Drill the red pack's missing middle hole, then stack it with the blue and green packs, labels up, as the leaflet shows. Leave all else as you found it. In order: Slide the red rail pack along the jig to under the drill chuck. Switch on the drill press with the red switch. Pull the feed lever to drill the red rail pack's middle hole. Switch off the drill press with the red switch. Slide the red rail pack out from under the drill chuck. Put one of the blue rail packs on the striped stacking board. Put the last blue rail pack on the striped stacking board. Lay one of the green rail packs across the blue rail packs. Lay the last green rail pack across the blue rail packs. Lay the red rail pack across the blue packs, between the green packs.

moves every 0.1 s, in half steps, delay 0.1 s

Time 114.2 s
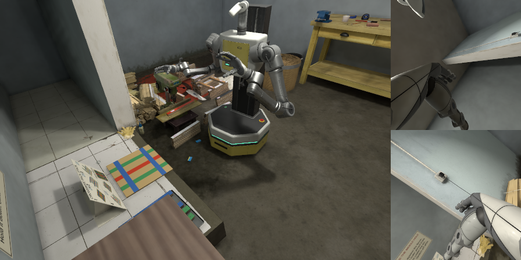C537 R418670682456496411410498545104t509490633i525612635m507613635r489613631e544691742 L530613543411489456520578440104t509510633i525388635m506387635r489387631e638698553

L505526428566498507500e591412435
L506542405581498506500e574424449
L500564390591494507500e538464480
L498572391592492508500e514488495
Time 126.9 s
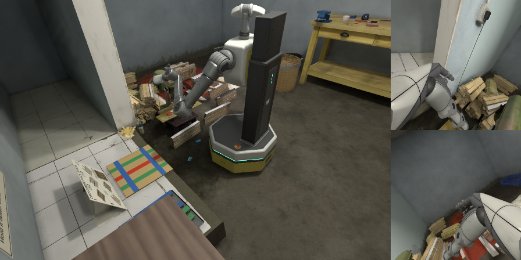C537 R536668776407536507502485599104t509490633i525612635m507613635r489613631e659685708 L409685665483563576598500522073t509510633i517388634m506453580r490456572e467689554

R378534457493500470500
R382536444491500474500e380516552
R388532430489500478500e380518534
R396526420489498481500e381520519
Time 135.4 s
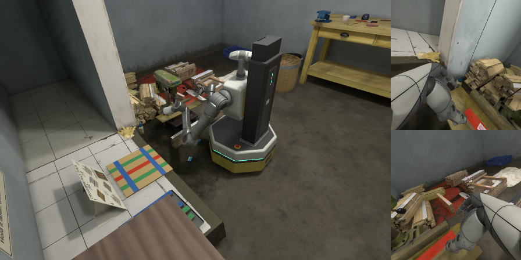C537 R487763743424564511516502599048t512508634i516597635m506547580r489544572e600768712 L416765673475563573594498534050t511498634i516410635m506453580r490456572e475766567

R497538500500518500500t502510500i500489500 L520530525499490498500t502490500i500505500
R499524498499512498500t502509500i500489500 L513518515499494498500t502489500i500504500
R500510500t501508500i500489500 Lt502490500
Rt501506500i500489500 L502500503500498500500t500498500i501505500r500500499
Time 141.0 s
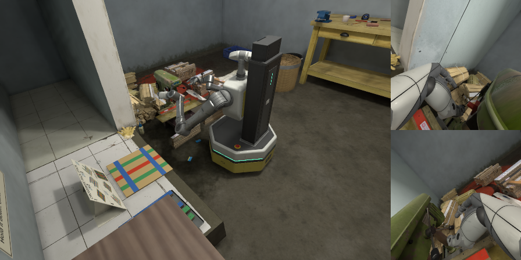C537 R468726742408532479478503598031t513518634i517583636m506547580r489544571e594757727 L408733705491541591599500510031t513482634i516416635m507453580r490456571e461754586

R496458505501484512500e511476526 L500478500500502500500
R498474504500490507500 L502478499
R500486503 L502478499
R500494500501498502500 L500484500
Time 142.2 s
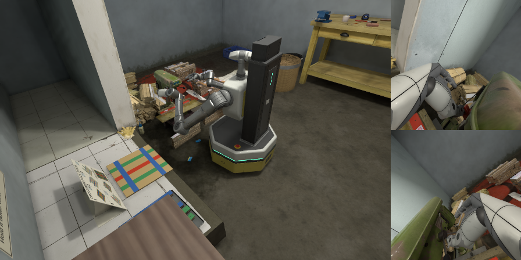C537 R466718742409526469467500595031t513518634i517583636m506547580r489544571e597751733 L408728704491541591600500510031t513482634i516416635m507453580r490456571e458751587

R473510475 L504522450492476499500e516520488
R471510474 L505538445488470497500e521524492
R471508474 L506554454487466495500e532528504
R470510475 L508582477488464494500e543534523
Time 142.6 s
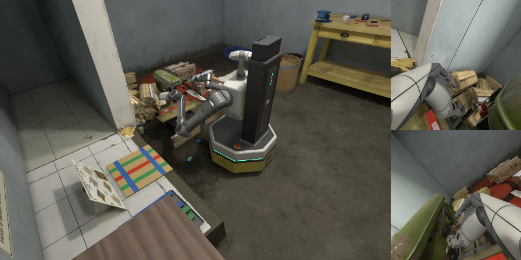C537 R461721737409526469467500595031t513518634i517583636m506547580r489544571e591754730 L409735695477547585596499526031t513482634i516416635m507453580r490456571e462755584

R470510475 L510602503490466493500e550534538
R475508479 L509616516491466491500e551532547
R483504483 L510612517491468491500e549526551
R490502490 L509602516493470493500e545518549
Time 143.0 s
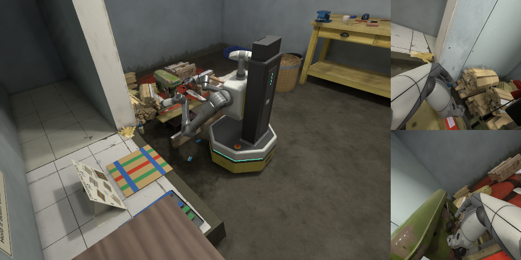C537 R455723733409526469467500595031t513518634i517583636m506547580r489544571e585756726 L409756695460554574587497549031t513482634i516416635m507453580r490456571e471762591

L508592514493474493500e537512545
L506570508495482496500
L502548503
L501528502499498498500
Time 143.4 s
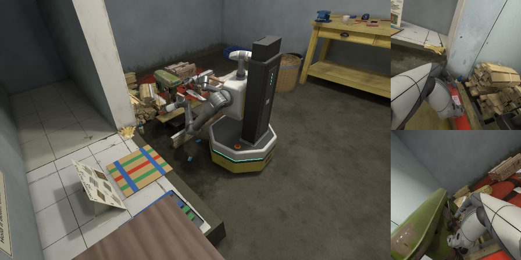C537 R454723732409526469468500595031t513518634i517583636m506547580r489544571e583756725 L410773697452558566579496562031t513482634i516416635m507453580r490456571e479765599

L500518500
L502512499
hold
hold
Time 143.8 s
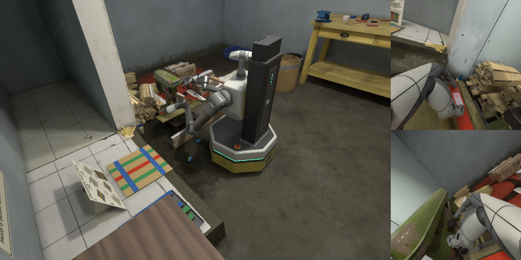C537 R454723732409526469467500595031t513518634i517583636m506547580r489544571e583756725 L410776697451558565578495562031t513481634i517416635m507453580r490456571e480765599

hold
hold
hold
R499500498 Li499501501
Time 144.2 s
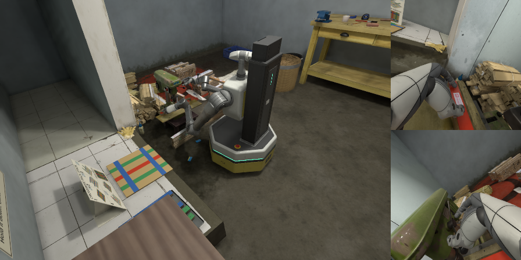C537 R454723732409526469467500595031t513518634i517583636m506547580r489544571e584756725 L410776697451558565578495563031t513481634i517416635m507453580r490456571e480765599

hold
hold
Lt500502501
Li498500500
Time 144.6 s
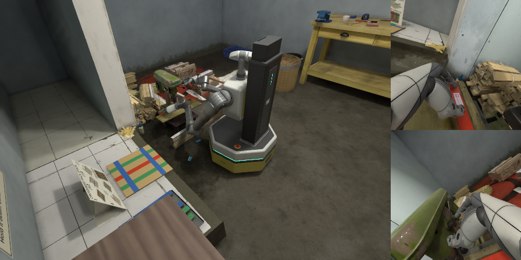C537 R454723732409526469467500595031t513518634i517583636m506547580r489544571e583757725 L410776697451558565578496563030t513482634i517417636m507453580r490456571e480765599

hold
Li498500499
hold
hold
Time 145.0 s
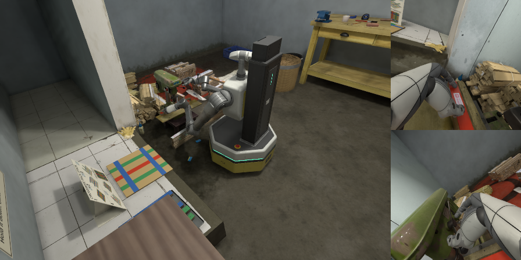C537 R454723732409526469467500595031t513518634i517583636m506547580r489544571e583757725 L410776697451558565578496562030t513481634i516417636m507453580r490456571e480765599

R500508497
R504520495
R503534493
R504542495 Lt499503500i498499500
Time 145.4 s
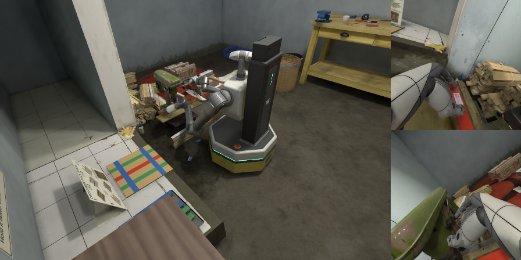C537 R454726731409526469467500595031t513518634i517583636m506547580r489544571e584758723 L410776697451558566578495562030t513481634i516417635m507453580r490456571e480765599

R500546497e516518481
R500550503
R497550507
R495548511t500501500
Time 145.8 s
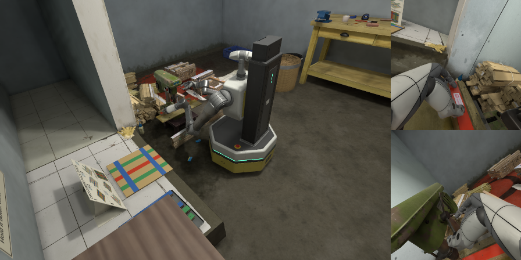C537 R454735731409525468467500595032t513517634i517583636m506547580r489544571e587761719 L410776697451558565578496562030t513482634i516417635m507453580r490456571e480765599

R492542513 Lt499503500
R493534515
R495530513t501504500
R493528515
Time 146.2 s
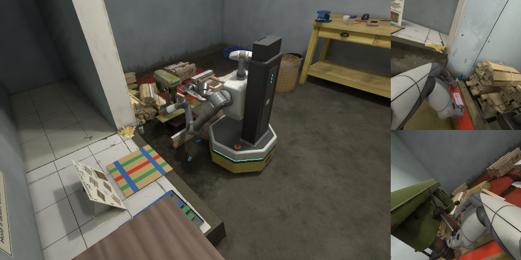C537 R452742733409525468467500595034t513514634i517583636m506547580r489544571e587764716 L410776697451558565578496562030t513482634i516417635m507453580r490456571e480765599

R493524515t501506500
R493522515t501507500 Lt499504500
R492522516 Li498498500
R491522519t502508500e496498505
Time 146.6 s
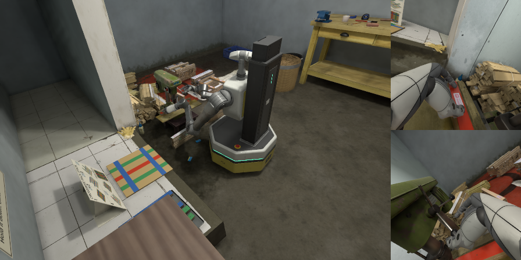C537 R451746734409525468467500594035t513514634i517583636m506547580r489544571e586765715 L410776697451558565578496562031t513482634i516417635m507453580r490456571e480765599

R491520521t502510500e496496505
R491520521t502512499e494496502
R489520523t502513499e493496500
R489518523t503515499
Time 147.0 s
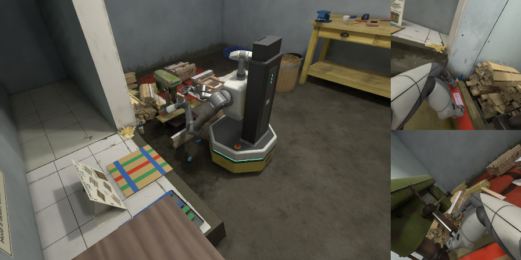C537 R449749737409525468467500594037t512512634i517583636m506547580r489544571e585764715 L410776697451558565578496562031t513482634i516417635m507453580r490456571e480765599

R487518524t503516499 Li498497500
R487514524t503517499
R487512527t503519498
R487512527t503520498
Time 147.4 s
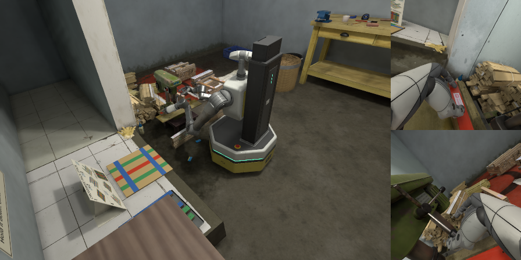C537 R446752740409525468467500594037t512512634i517583636m506547580r489544571e583764715 L410776697451558565578496562031t513482634i516417635m507453580r490456571e480765599

R487510527t504521498
R487508529t504522498
R487504529t504522498
R487502529t504523498 Li498496500
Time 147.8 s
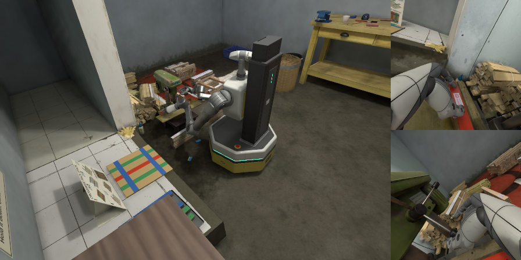C537 R443754743409525468467500594036t512513634i517583636m506547580r489544571e580763715 L410776697451558565578496562031t513482634i516417635m507453580r490456571e480765599

R487500529t504524497
R487498529t505525497
R485496530
R486494532t505526497
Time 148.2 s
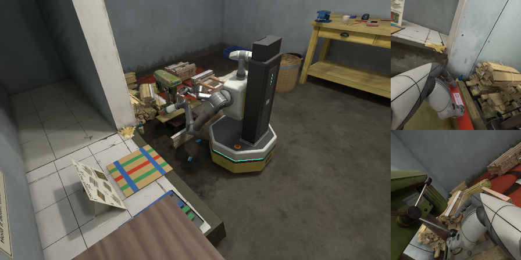C537 R440755747409525469467499595036t512513634i517583636m506547580r489544571e577761715 L410776697451558565578496562031t513482634i516417635m507453580r490456571e480765599

R488492531
R488490531t505526497
R488486531t505526497
R488484531
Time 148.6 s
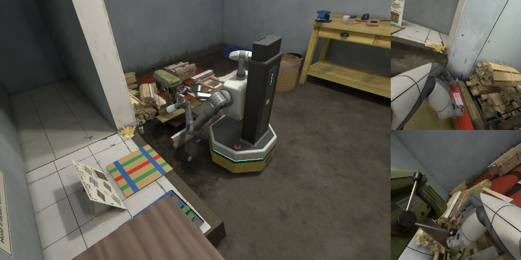C537 R437755750409526469467499595034t513515634i517583636m506547580r489544571e574759716 L410776697451558565578496562031t513482634i516417635m507453580r490456571e480765599

R488484531
R488480531
R489480530e490470531 Li498495500
R489478530
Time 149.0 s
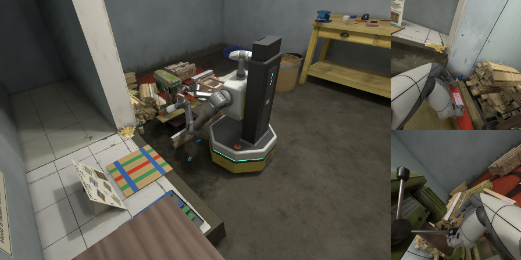C537 R434754754408526469468499595032t513517635i517583636m506547580r489544571e570757718 L410776697451558565578496562031t513482634i516417635m507453580r490456571e480765599

R491476529
R491474529t504522497
R490472527
R491470526 Lt499505501
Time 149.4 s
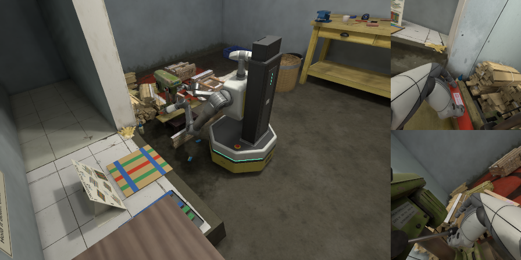C537 R431752757408526469468499595032t513517635i517583636m506547580r489544571e568753720 L410776697451558565578496562031t513482634i516417635m507453580r490456571e480765599

R493472525
R495476523t503517497
R498480518t503515497 Li499495501
Rt503514497
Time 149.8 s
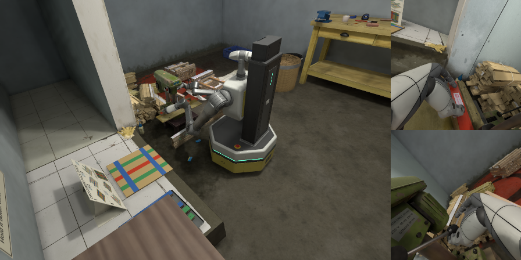C537 R429749760408526469468499595028t514521635i517583636m506547580r489544571e565750722 L410776697451558565578496562030t513481634i516416635m507453580r490456571e480765599

hold
Rt502512497 Li498496500
Lt499506500
Rt502511498
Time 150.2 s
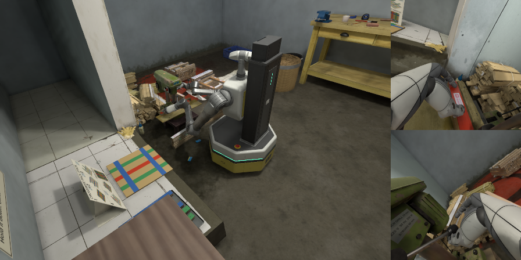C537 R429749760408526469468499595028t514521634i517583636m506547580r489544571e565749723 L410776697451558565578496562031t513482634i517416636m507453580r490456571e480765599

R507490507
R512496499t502511498
R520504490
R530514476t502511498
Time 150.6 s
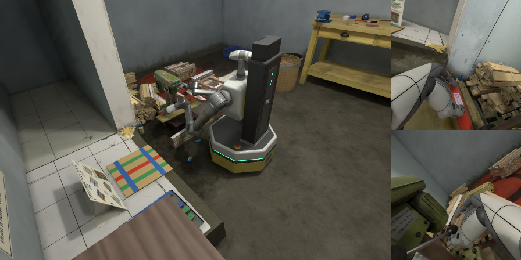C537 R430750760408526469468499595029t514520634i517583636m506547580r489544571e565750722 L410776697451558565578496562031t513482634i516416636m507453580r490456571e480765599

R537516466t502510498
R541514458 Lt499506500
R543506454e547530491
R545496453 Li498497499
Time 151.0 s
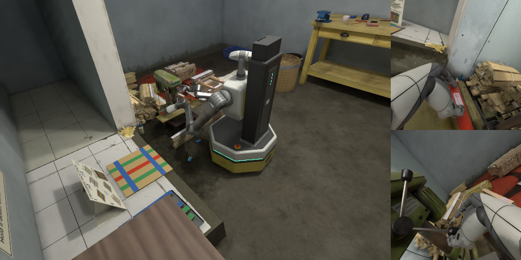C537 R437755751408526469468499595032t513517634i517583636m506547580r489544571e572758718 L410776697451558565578496562031t513482634i516416636m507453580r490456571e480765599

R543488454t502513499
R542480455
R540472457 Lt499505500
R537462462 Lt500497500i500504500m500500499r500500499
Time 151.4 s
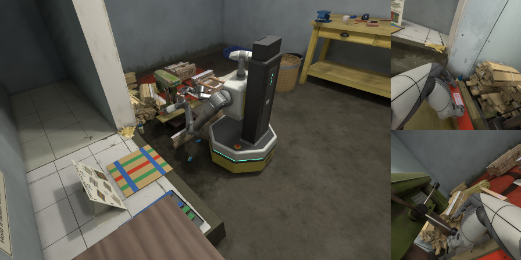C537 R446752741408526469468499595033t513516634i517583636m506547580r489544571e581763714 L410776697451558565578496562031t513482634i516415635m507453580r490456571e480765599

R533456467t503514499e528498515 Lt500492499i500509499m500500496r500500497
R529450472e522492521 Lt501490499i501511499
R525444477e515488524 Lt501491499m500500496r500500497
R521438485e506484525 Lt500495500i500501501m500500497r500500497
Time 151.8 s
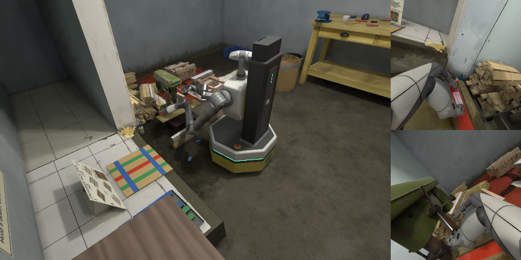C537 R452743733408525469468500595031t513518634i517583636m506547580r489544571e587764715 L411776697452558566578495562024t514479633i517424634m507453577r490456568e480765599

R514436492t502514498e499478530 L498508497t499504501i499491502m500501503r500500503
R507434500e493472535 L498498497i499491501m500500505
R506434508t502511498e491468539 L498484497t499505501i499491501
R512436521t502509498e497466541 L498464497500504503500t499504500i499493500
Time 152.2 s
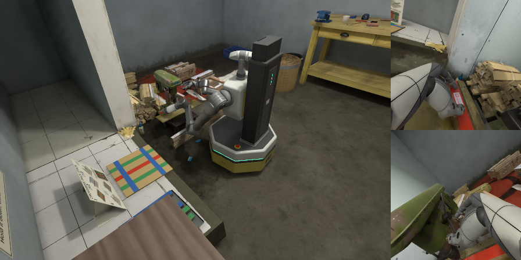C537 R454732730408525469468500595027t514522634i517583636m506547580r489544571e586761720 L411776697452558565578495562026t514480634i517421635m507454578r490456570e480765599

R528444536t501505499e514466544 L499438496501508504500t500501500i500497500
R553454550500504497500t499494501e543470546 L499416491503514505500i500501500
R566480551500510493500t498489502e553482533 L496402488503518505500t500499500
R555514532499520488500t498490501e532504504 L496394483506522505500t500499500e461480469
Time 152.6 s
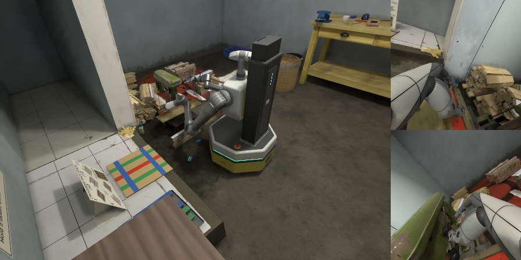C537 R462721739408527471470501595022t515527633i517583636m506547580r489544571e589754729 L410763696455557569582496557033t513483634i516416636m507453580r490456571e477764598

R534540510497530482500e501522477 L496392483506524505500e458478469
R522552499498534480500t500497500e481528467 L496394483507524507500e457474471
R519552496499534478500e474526464 L495394486506522508500e457470477
R518554497499534478500e470522465 L496394488507522507500e457466481
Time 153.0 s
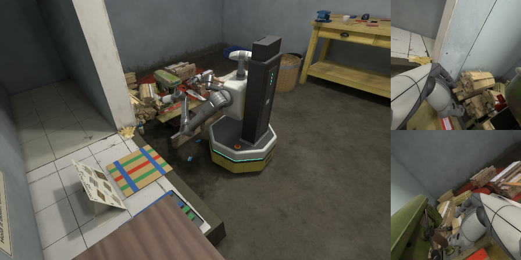C537 R469729742408538488489504599030t513518634i517583636m506547580r489544571e592757727 L410741693465552578591498542031t513483634i516417636m507453580r490456571e469760592

R517554496497536478500e467520464 L496400498506524505500e459466487
R517556496497536478500e466518466 L497420517508524504500e467468499
R517556496498534477500e464516467 L496442535508524504500e473472507
R515558497498534477500e464514467 L494466543510524503500e482480506
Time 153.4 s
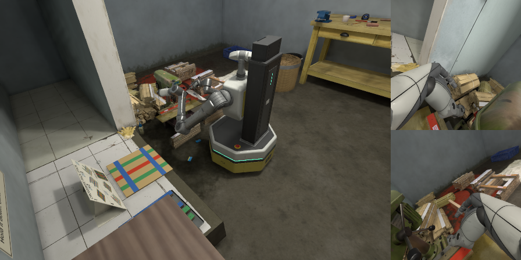C537 R473741743415551509514506599031t513518634i517583636m506547580r489544571e586761720 L410723695476547585596500527031t513482634i516417636m507453580r490456571e460753589

R511568495498532480500e466516463 L494486543508524501500
R503586490497528482500e475518459 L493500539508522501500
R496598488500522486500e485520459 L493508532508516501500
R489594488500514493500e496518466 L497514517506508501500
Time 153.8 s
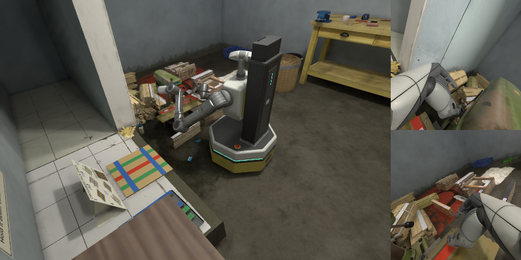C537 R475757742426562525535504593031t513518634i517583636m506547580r489544571e581764713 L409720704490542590599500511031t513482634i516417636m507453580r490456571e457749590

R487580489500506497500e501516474 L500520507
R491552491e503510483 L501520502
R495530493 L502520499
R498512497 L502516499
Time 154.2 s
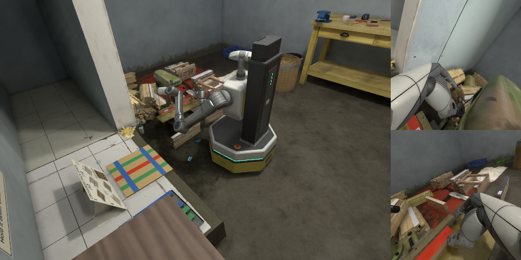C537 R473772741429564529540503592031t513518634i517583636m506547580r489544571e580768707 L408724705492540591600500509031t513482634i516417636m507453580r490456571e458750590

L503510500
hold
Lt500502500
hold
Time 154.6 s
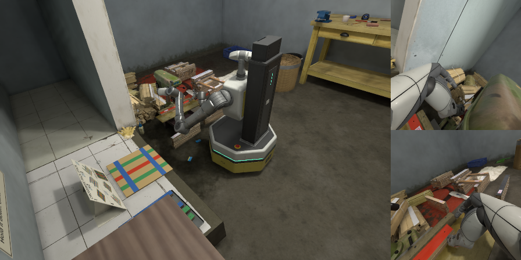C537 R473773740428564529539503592031t513518634i517583636m506547580r489544571e581768706 L409725705492540591600500509029t514480634i516417636m507453580r490456571e459751589

Lt499503500
hold
L500506500498500501500t499504500
hold
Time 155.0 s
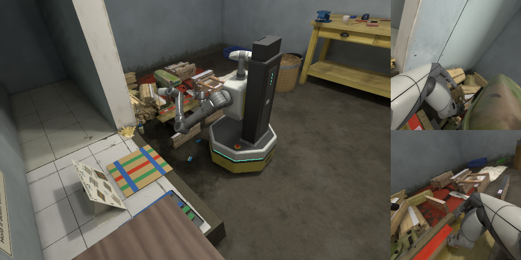C537 R473773740429564528539503592031t513518634i517583636m506547580r489544571e581768706 L409725705492540591600499509029t514480634i516417636m507453580r490456571e459751589

Lt499505500
Rt501503500i500497500 L499500498t500502500i500502499
Rt501505500i500495500 L501492494498496501500t500496500i501506499
Ri500495500 L500486480496490501500t500489499i501512498m500500497r500500497
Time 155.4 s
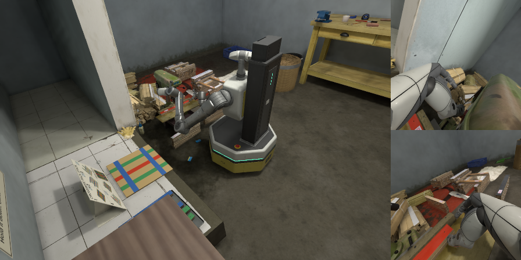C537 R473773741429564528539503592029t513519634i517582636m506547580r489544571e581768706 L408725705492540591600499509029t513481634i516418635m507453580r490456571e459751589

Rt501504500i500494500 L501484457493482500500t501482497i502517497
Rt500503500i499494500 L499500440489476498500t499502501i499497501m500500501r500500501
Rt500503500 L497526438486474498500e509514479
Rt501503500 L494556447485478496500e514518475
